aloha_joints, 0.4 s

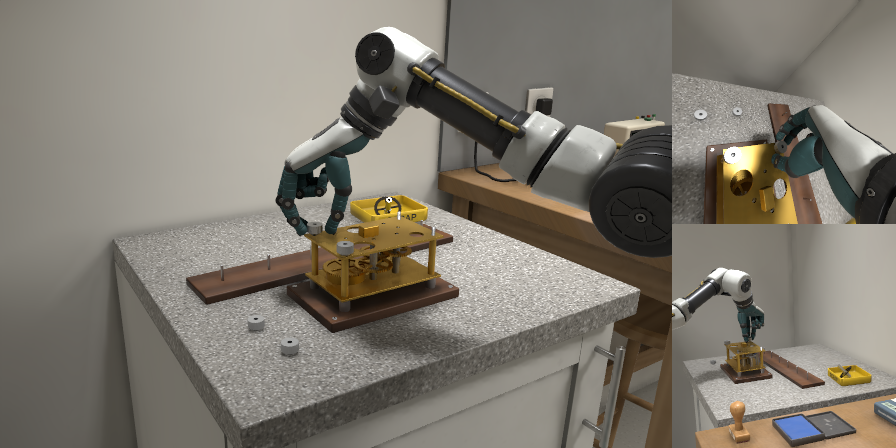R joints 31 20 85 34 -82 -23, 574 -329 975, 0 -1 -100, 92 39 -1, 22, tips 16 29 125, 24 65 125, 7 65 125, -10 40 65, -21 39 59. Torso joints 440. Base. Camera 200 306 1227, 45 -83 -32, -88 -48 0
[0.535, 0.358, 1.481, 0.587, -1.429, -0.403, 0.22, 0.016, 0.029, 0.125, 0.024, 0.065, 0.125, 0.007, 0.065, 0.125, -0.010, 0.040, 0.065, -0.021, 0.039, 0.059, 0.440, 0.000, 0.000, 0.000]

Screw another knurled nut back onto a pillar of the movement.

[0.830, 0.385, 1.015, 0.901, -1.695, -1.241, 0.20, 0.015, 0.032, 0.124, 0.024, 0.063, 0.125, 0.007, 0.063, 0.125, -0.010, 0.040, 0.065, -0.021, 0.039, 0.059, 0.440, 0.000, 0.000, 0.000]
